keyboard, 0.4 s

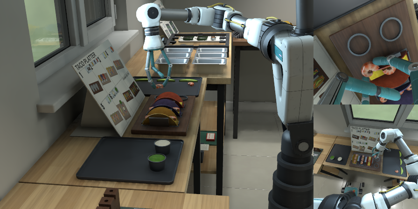R -16 520 1583, 7 99 -15, 42 -17 -89, 54, tips 0 53 154, 19 11 200, -22 12 201. Camera 614, -2 36 93, 100 4 0

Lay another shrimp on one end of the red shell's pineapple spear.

> a5 f1 s34 e2 x15
